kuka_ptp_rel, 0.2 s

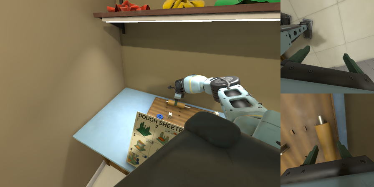R joints 96 66 -116 54 100 -58 -43, 449 -679 883, 6 -14 -99, 50 -85 15, 60. L joints -5 15 -27 38 -159 18 -171, 14 323 417, -1 0 -100, 2 100 0, 110. Torso joints 503. Base. Camera 105 -49 1443, 67 -46 -59, -57 -82 0

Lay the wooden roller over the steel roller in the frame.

R: PTP_REL {A1 -3.68, A2 -2.13, A3 1.08, A4 -3.98, A5 2.30, A6 1.68, A7 -2.52}
L: PTP_REL {A1 0.04, A2 0.01, A3 -0.05, A4 -0.07, A5 0.10, A6 -0.03, A7 -0.05}
